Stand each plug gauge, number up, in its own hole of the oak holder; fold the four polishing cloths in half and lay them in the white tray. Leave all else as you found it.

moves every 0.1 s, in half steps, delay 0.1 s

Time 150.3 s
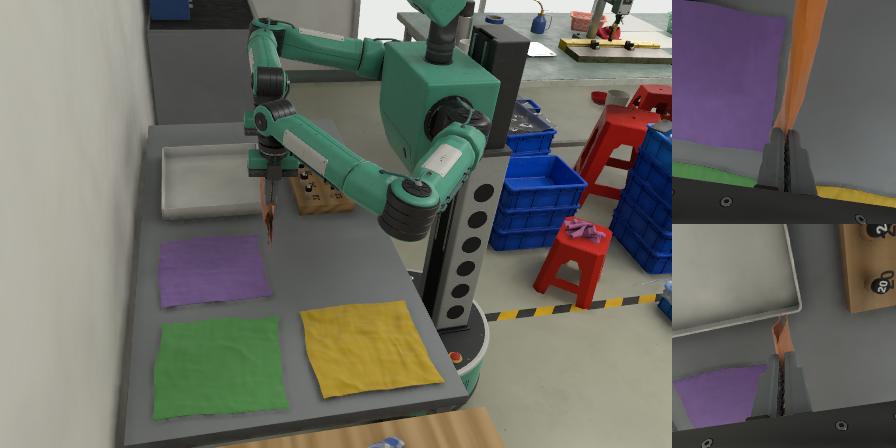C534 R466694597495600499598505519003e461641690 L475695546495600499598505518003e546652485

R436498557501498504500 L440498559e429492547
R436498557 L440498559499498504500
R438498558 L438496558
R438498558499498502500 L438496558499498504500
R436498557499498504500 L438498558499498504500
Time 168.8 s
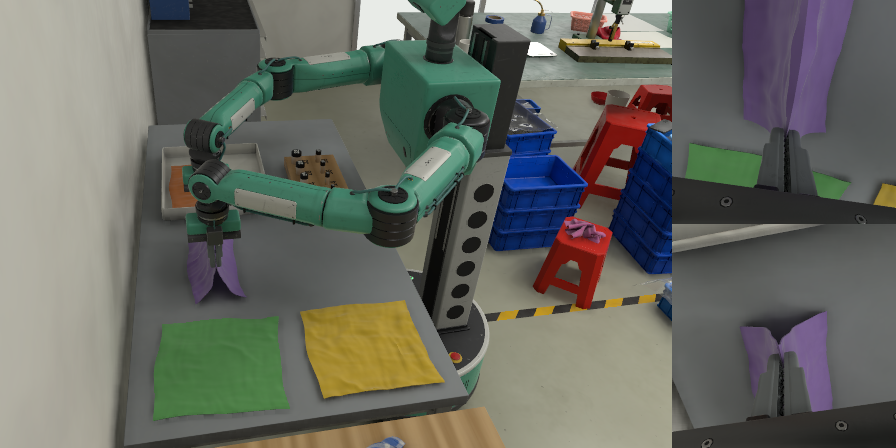C534 R436713561500600500597500524002e472656648 L449714511500600501597500525002e540659488

R507432525 L507430525
R508438536 L508436534
R509448551 L512448550
R512458562 L512458561
R514470569 L513470567
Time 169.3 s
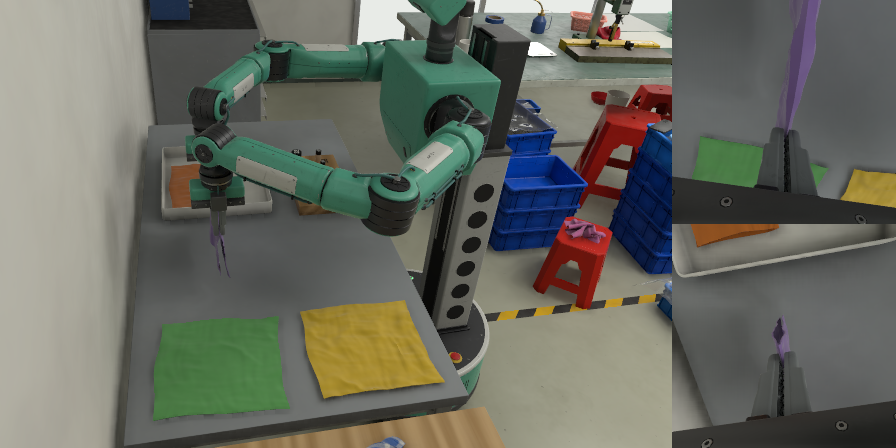C534 R438698570500600500597500525002e468647657 L451698520500600501597500525002e539652489

R513478573 L511478571e479486514
R510488574 L513488573501500498500
R509496576501502498500 L512496575
R511500579501502496500 L511500577499502497500
R511500579 L509500576
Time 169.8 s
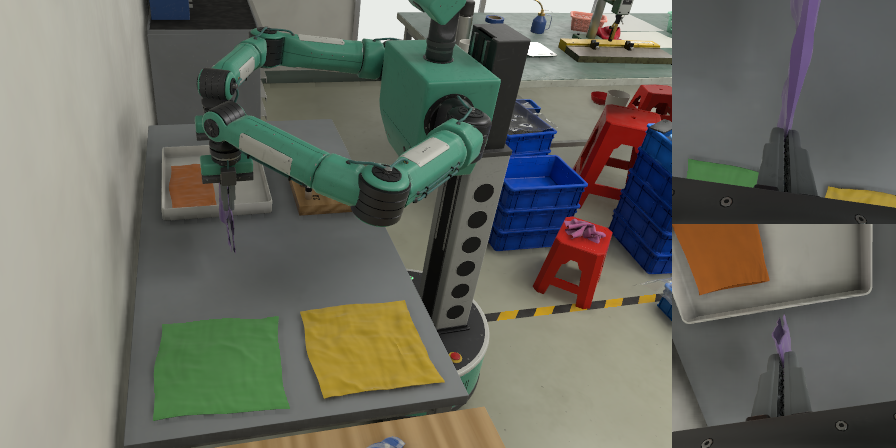C534 R441694589501600500597499524002e462644677 L453694538500600501597500525002e535650492

R511500579 L509500576501500496500
R511500579501500498500 L511500577
R511498579501500496500 L512500575501500498500
R511498579 L509500576499500497500
R511500579 L509500576
